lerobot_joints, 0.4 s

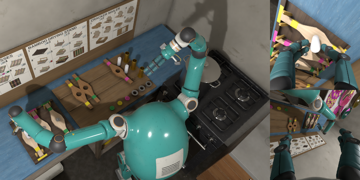R joints 169 53 -50 79 -37 93 154, 182 37 636, 0 67 -75, -64 58 51, 126, tips 0 -75 146, 12 74 147, -12 74 147. L joints 121 124 -109 75 -75 87 19, 299 707 121, -3 -1 -100, 69 72 -3, 32, tips 0 25 146, 12 -24 147, -12 -24 147. Torso joints 398. Base. Camera -447 534 1600, 46 -32 -83, -39 -91 13
{"right_j1.pos": 169.2, "right_j2.pos": 52.7, "right_j3.pos": -50.5, "right_j4.pos": 79.0, "right_j5.pos": -36.6, "right_j6.pos": 92.9, "right_j7.pos": 154.1, "right_grip.pos": 100, "right_thumb_x.pos": 0.0, "right_thumb_y.pos": -74.9, "right_thumb_z.pos": 145.6, "right_index_x.pos": 11.5, "right_index_y.pos": 73.7, "right_index_z.pos": 146.7, "right_middle_x.pos": -11.5, "right_middle_y.pos": 73.7, "right_middle_z.pos": 146.7, "left_j1.pos": 120.9, "left_j2.pos": 124.3, "left_j3.pos": -108.8, "left_j4.pos": 74.8, "left_j5.pos": -75.0, "left_j6.pos": 86.8, "left_j7.pos": 19.3, "left_grip.pos": 25, "left_thumb_x.pos": 0.0, "left_thumb_y.pos": 24.7, "left_thumb_z.pos": 145.8, "left_index_x.pos": 11.5, "left_index_y.pos": -24.2, "left_index_z.pos": 146.7, "left_middle_x.pos": -11.5, "left_middle_y.pos": -23.9, "left_middle_z.pos": 146.7, "t1.pos": 397.6, "forward.pos": 0.0, "left.pos": 0.0, "turn_left.pos": 0.0}

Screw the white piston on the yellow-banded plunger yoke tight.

{"right_j1.pos": 169.1, "right_j2.pos": 52.7, "right_j3.pos": -50.5, "right_j4.pos": 79.1, "right_j5.pos": -36.6, "right_j6.pos": 92.8, "right_j7.pos": 154.1, "right_grip.pos": 100, "right_thumb_x.pos": 0.0, "right_thumb_y.pos": -74.9, "right_thumb_z.pos": 145.6, "right_index_x.pos": 11.5, "right_index_y.pos": 73.6, "right_index_z.pos": 146.8, "right_middle_x.pos": -11.5, "right_middle_y.pos": 73.6, "right_middle_z.pos": 146.8, "left_j1.pos": 119.0, "left_j2.pos": 124.3, "left_j3.pos": -108.1, "left_j4.pos": 73.8, "left_j5.pos": -72.3, "left_j6.pos": 85.8, "left_j7.pos": 73.0, "left_grip.pos": 25, "left_thumb_x.pos": 0.0, "left_thumb_y.pos": 25.6, "left_thumb_z.pos": 145.7, "left_index_x.pos": 11.5, "left_index_y.pos": -24.7, "left_index_z.pos": 146.6, "left_middle_x.pos": -11.5, "left_middle_y.pos": -24.0, "left_middle_z.pos": 146.7, "t1.pos": 398.2, "forward.pos": 0.0, "left.pos": 0.0, "turn_left.pos": 0.0}
